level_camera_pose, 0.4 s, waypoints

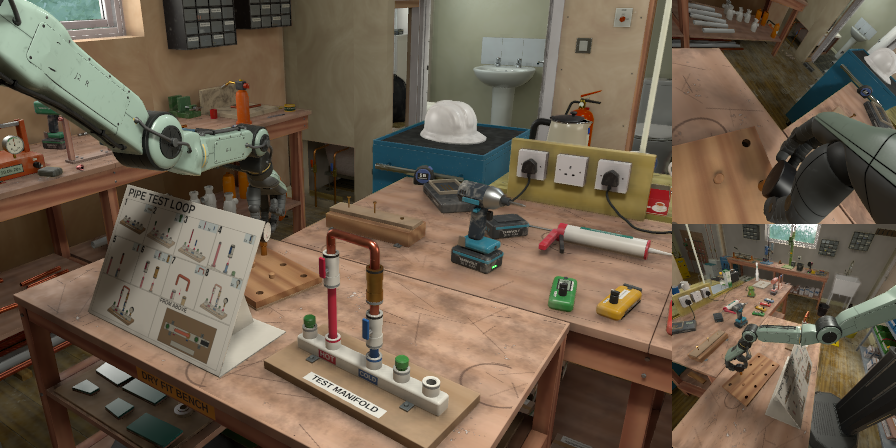R -196 559 1395, -4 99 -16, 26 17 95, 49, tips 19 22 148, 31 90 150, 8 90 150, -14 50 71. Base. Camera 1516, -1 37 93, 100 2 0
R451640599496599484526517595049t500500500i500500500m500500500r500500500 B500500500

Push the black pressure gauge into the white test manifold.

R461630591495599486543514589035t503531493i498484497m500485496r500502496
